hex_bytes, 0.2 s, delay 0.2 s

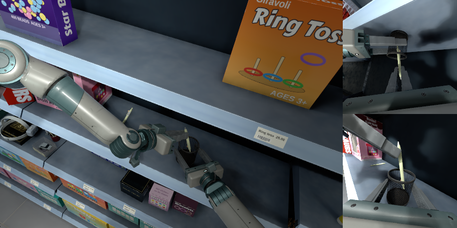R 137 699 529, -35 26 90, 93 0 36, 79. L 108 599 521, 71 43 55, -68 23 70, 9. Camera 752, 7 69 72, 99 -11 0

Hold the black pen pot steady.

8008007FF80080080072481580684080084F7F8FFA
